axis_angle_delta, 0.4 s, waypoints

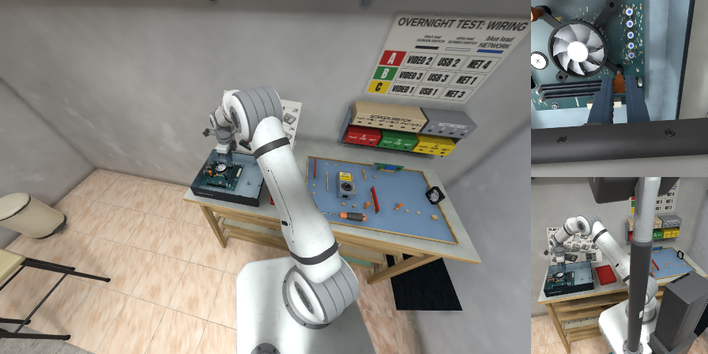R 643 240 923, 0 0 -100, 94 -33 0, 12. Base. Camera 0 141 1536, 64 -8 -76, -12 -99 0

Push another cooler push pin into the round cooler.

position: -0.1 0.0 -0.3; gripper: 0.0
